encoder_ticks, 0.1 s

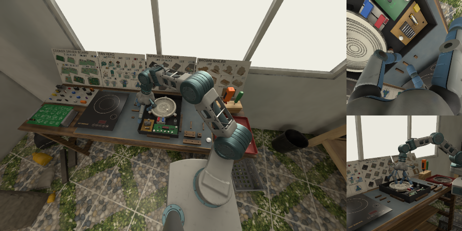R joints 24 -74 46 67 -18 55 -19, 497 391 139, -2 25 -97, 7 97 25, 26, tips 0 -23 157, 124 0 139, 0 23 157, -124 0 138. Torso joints 580. Base. Head 3 55. Camera 12 167 761, 57 3 -82, 5 -100 0
2317,1201,2568,2811,1846,2677,1827,26,0,-23,157,124,0,139,0,23,157,-124,0,138,580,0,0,2048,2083,2674

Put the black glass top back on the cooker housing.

2251,1270,2605,2747,1804,2630,1858,26,0,-23,157,123,0,139,0,23,157,-123,0,138,580,0,0,2048,2083,2673
